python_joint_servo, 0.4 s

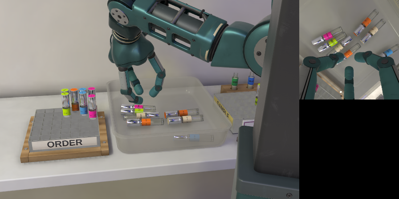R joints -76 6 99 -34 -77 -154, 263 326 89, 21 -20 -96, -74 -68 -2, 25, tips 0 -21 152, 18 10 152, -18 10 152. Torso joints 812. Base. Camera -459 135 427, 88 21 -43, 24 -97 1
arm.servo_j([-1.320, 0.110, 1.736, -0.591, -1.347, -2.685])
arm.gripper.move(0.025)
arm.move_thumb(0.000, -0.021, 0.152)
arm.move_index(0.018, 0.010, 0.152)
arm.move_middle(-0.018, 0.010, 0.152)
torso.move(0.812)
base.move(0.000, 0.000, 0.000)

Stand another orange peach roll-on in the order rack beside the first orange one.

arm.servo_j([-1.295, 0.193, 1.541, -0.558, -1.380, -2.910])
arm.move_index(0.018, 0.011, 0.152)
